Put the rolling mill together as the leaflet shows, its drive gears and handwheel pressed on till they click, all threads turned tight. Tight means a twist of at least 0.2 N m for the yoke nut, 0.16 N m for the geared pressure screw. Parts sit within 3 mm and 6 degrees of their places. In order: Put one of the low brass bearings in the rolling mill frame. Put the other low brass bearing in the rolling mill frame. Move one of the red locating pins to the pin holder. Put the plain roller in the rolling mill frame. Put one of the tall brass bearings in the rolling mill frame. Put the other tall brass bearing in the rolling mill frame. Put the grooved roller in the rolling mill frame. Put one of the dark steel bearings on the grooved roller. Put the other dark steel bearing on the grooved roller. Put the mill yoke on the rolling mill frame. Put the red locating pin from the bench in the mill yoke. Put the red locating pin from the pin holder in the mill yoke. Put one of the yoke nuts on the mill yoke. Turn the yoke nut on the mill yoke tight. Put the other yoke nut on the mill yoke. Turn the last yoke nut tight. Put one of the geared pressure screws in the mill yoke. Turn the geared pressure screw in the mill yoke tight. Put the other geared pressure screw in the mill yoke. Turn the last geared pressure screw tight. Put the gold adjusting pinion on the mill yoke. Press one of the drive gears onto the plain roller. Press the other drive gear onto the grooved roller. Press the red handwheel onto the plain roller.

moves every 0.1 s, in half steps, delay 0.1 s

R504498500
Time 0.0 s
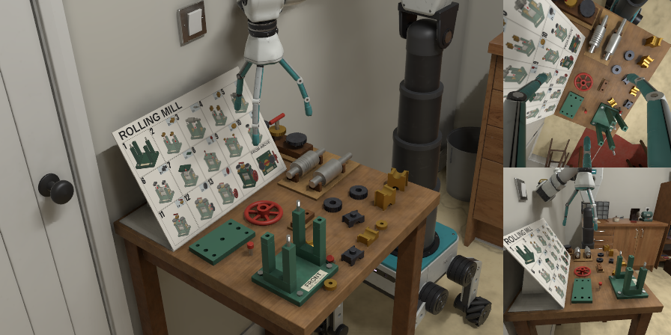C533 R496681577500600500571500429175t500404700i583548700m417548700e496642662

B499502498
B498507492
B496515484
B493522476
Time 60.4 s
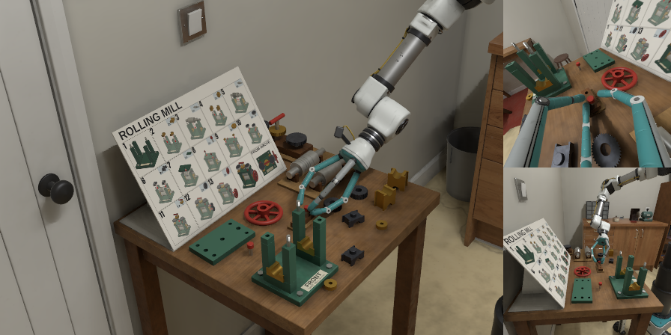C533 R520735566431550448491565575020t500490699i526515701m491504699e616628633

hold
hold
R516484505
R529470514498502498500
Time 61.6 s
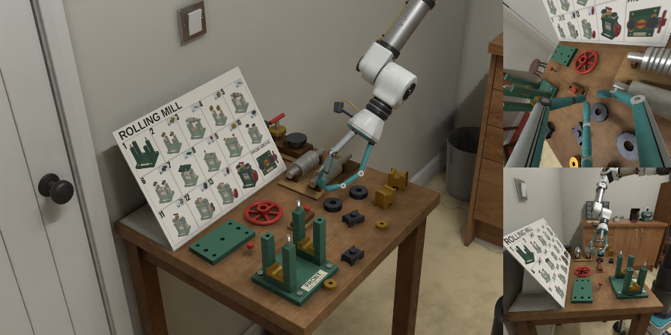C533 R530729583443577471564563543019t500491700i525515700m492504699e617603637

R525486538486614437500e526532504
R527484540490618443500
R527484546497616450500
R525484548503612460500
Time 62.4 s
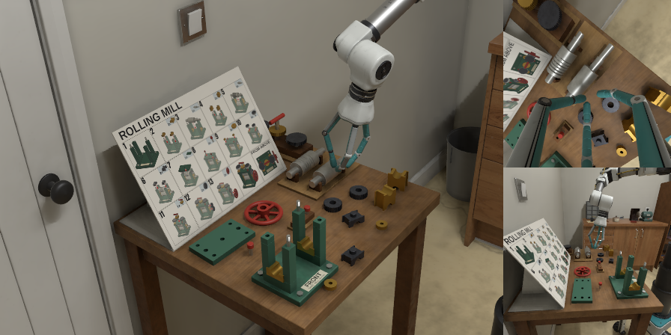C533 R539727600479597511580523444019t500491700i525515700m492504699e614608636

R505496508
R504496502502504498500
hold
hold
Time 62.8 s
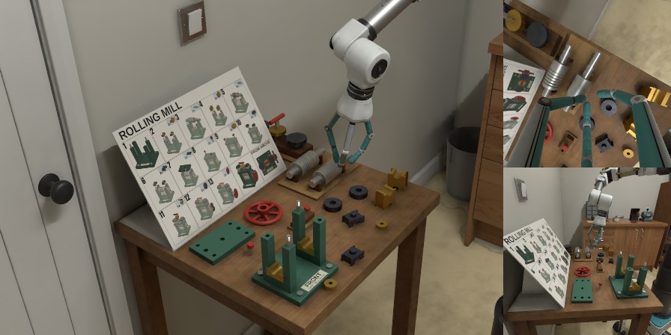C533 R541726602483598514575522438019t500491700i525515700m492504699e613608636

Rt500496500i498498499m499501500
R500498496t500493499i492495500
Rt500489501
Rt500488502i493496501m499501500
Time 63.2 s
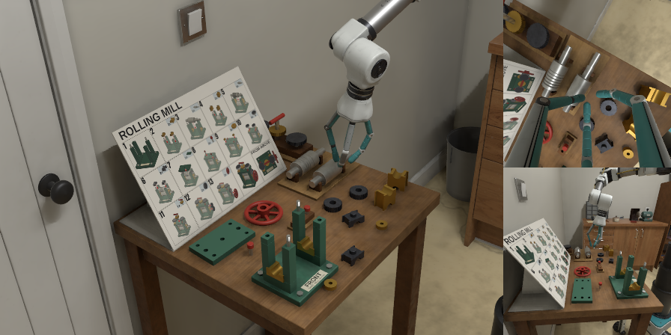C533 R541726602483597514575522438019t500486699i520512700m491505699e613608636

Rt500486502i492495500
Rt500488501i493496499
Rt500489500i495497499
Rt500489500
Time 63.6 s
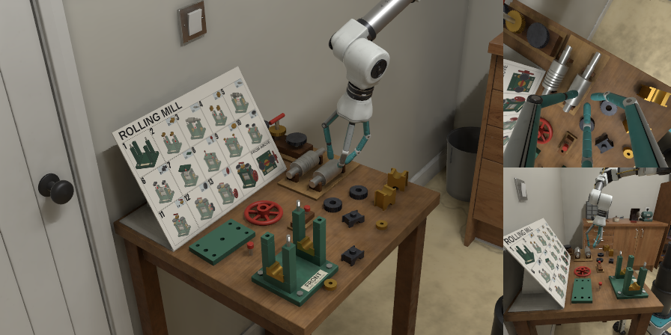C533 R540726602483597514575522438024t500469701i511506700m490505700e613608636

Rt500489500
Rt500489499
Rt500490499
Rt500490499
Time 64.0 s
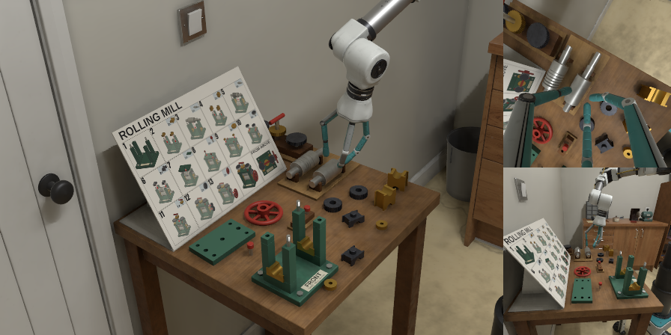C533 R540726602483597514575522438033t500454701i510506699m490505700e613608636

Rt500492499
hold
hold
R496526502500502500500e490508497
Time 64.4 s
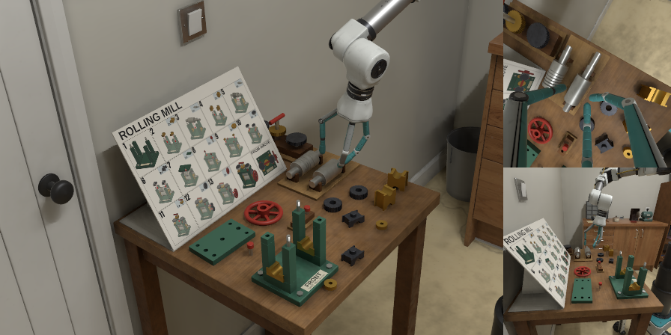C533 R540726602483597514575522438039t500445700i510506699m490505700e613608636

R492552505e476518492
R489570509e467526488
R489568509
R489550507
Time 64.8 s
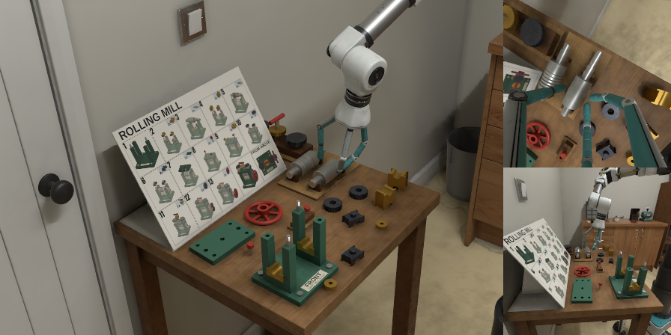C533 R539734603483598514575522437039t500445700i510506699m490506700e608611635

R492530505
hold
hold
hold
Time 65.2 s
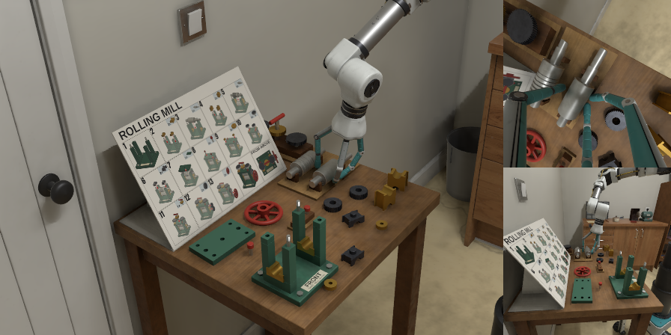C533 R538739604483598514575522438039t500445700i510506699m490506700e607613634

hold
Rt500513500i490494497m509495497
Rt500521500
Rt500520500i491495497m508495497
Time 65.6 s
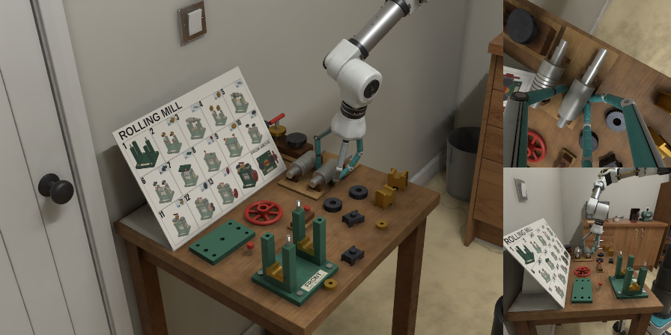C533 R537739604483598514575522438027t500453700i505504698m495504698e607613634

Rt500520499i489492495m511492495
Rt500523498i485488492m515488492
Rt500522497i483485490m518485490
R504498496i483483490m518483490
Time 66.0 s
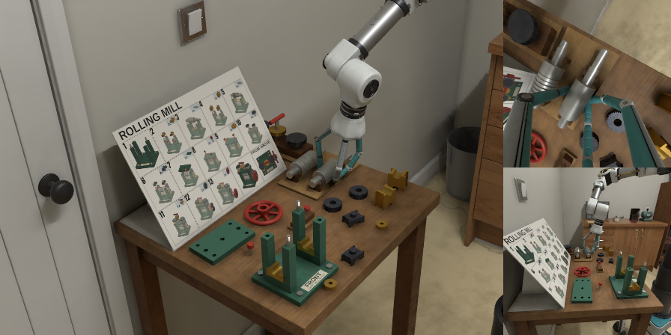C533 R537739604483597514575522438025t500456701i504504698m495505698e607613634

Ri483482489m517482489
Ri484481489m517482489
hold
hold
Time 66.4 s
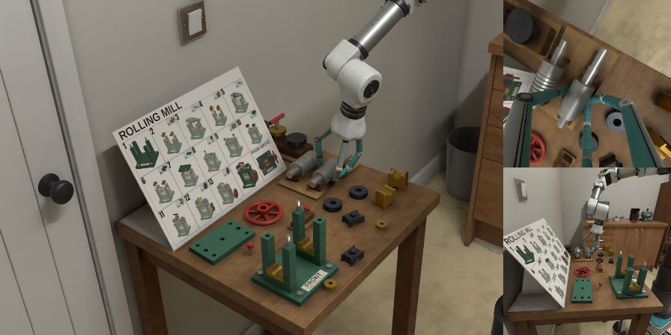C533 R537740604483598514575522438024t500454701i504502697m496502697e607613634

hold
hold
R502494498
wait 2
R502468498
R501442492
R490410463
R479390424e486464499
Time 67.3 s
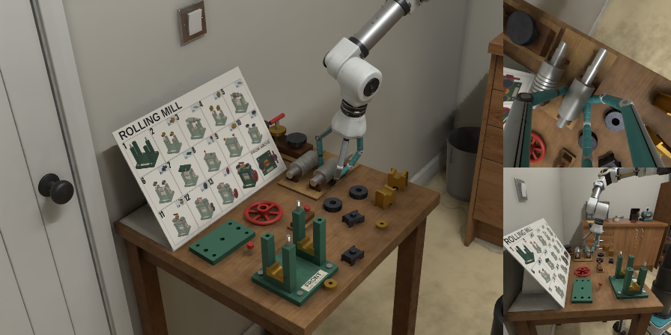C533 R538736604484598514575521437024t500454701i504502697m496502698e608610635

R470386386502500502500e455464489
R464396359e424470475
R459406345e402476461
R459416339e391480450
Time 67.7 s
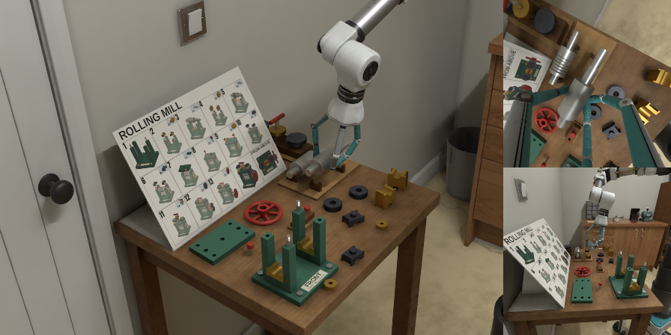C533 R534722591483598514575522437024t500454701i504502697m496502698e602607633

R459420339e386478440
R459422339e385478430
R459422339e385476420
R459422337e386476408
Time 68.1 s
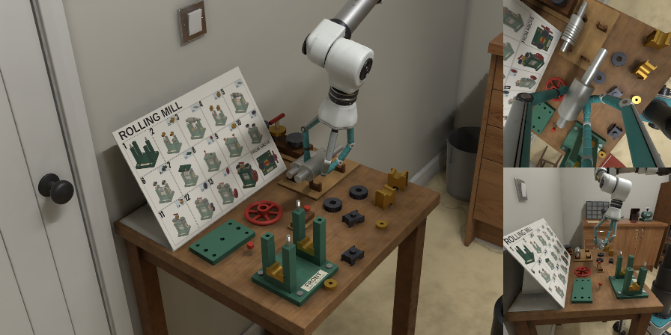C533 R527711566483598514575522437024t500454701i504502697m496502698e583604623

R459424337
R459424337
R457432335
R459452339
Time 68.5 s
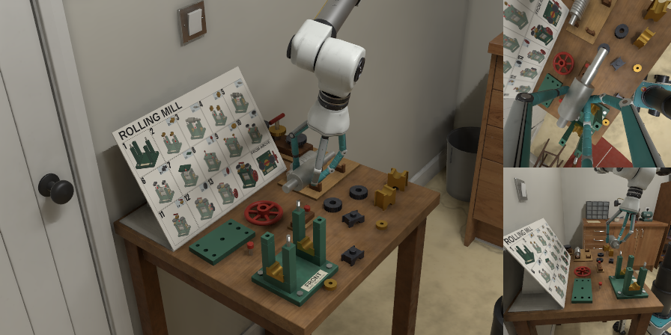C533 R519700542483598514575522437024t500454701i504502697m496502698e565601608

R467504363e427514391
R479552398
R488574441
R496568472
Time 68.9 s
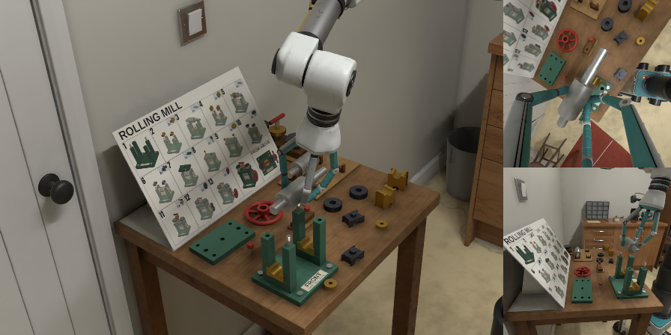C533 R513700518484598515575522437024t500454701i504502697m496502698e551604587

R501546490
R504524496
hold
hold
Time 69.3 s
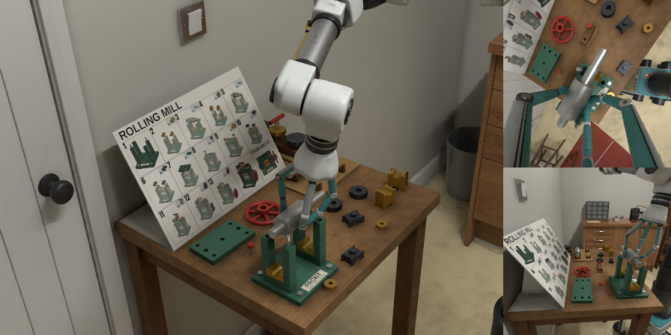C533 R512709516483598514575522437024t500454701i504502697m496502698e550609586

hold
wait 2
R502492496502500502500
hold
R502494494
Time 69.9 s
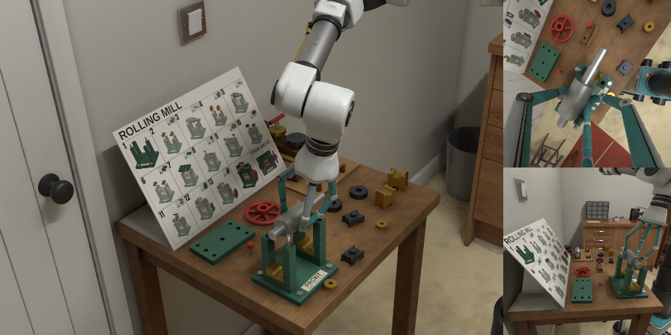C533 R512709516483598514575522437024t500454701i504502697m496502698e550609586

R504498494
R504516494504500500500
R504536496
R502554496
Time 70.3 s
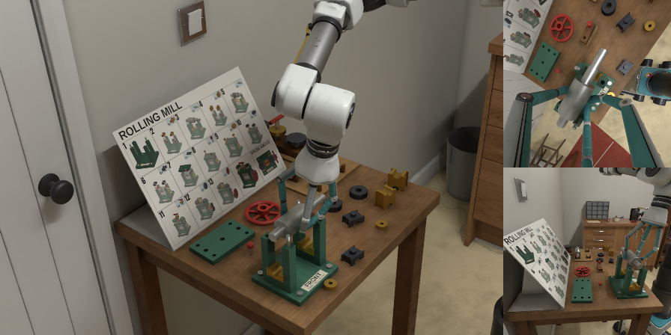C533 R513711516483597515575522438024t500454701i504502697m496502698e550611584

R500562498
R502560496
R502550498
R504532496
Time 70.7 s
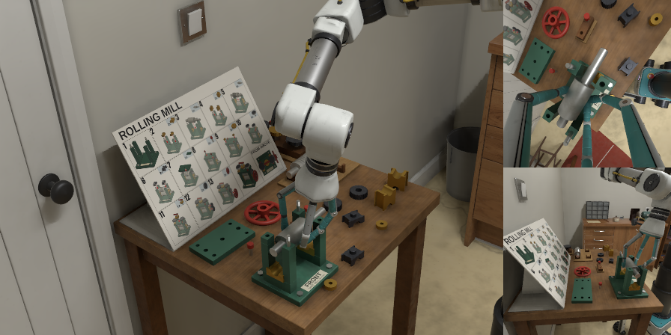C533 R512722516484597515575522438024t500454701i504502697m496502698e550617582

hold
hold
hold
hold
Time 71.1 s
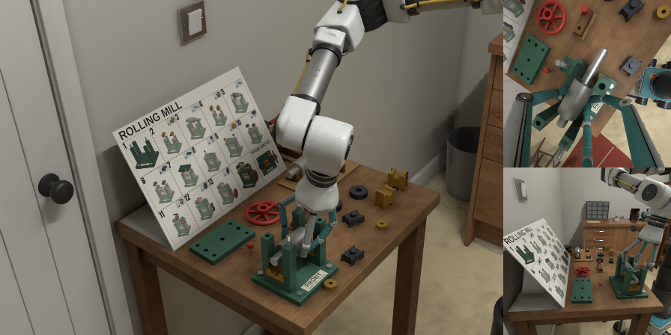C533 R512726516483597515575523438024t500454701i504502697m496502698e550619582

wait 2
R502494496
R502498496
R502502498
R502506498
R502506498
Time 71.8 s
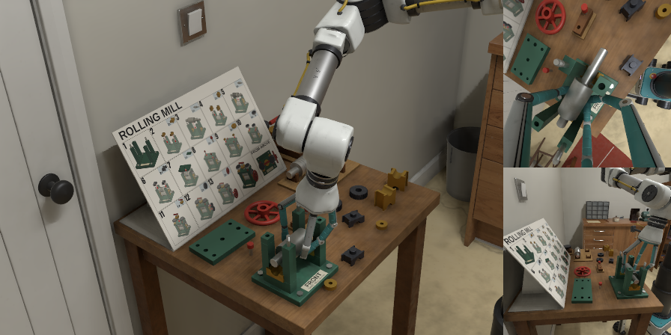C533 R513727516484597515575522438024t500454701i504502697m496502698e550619582

R502506498
R502506496
R502506498
R502506498
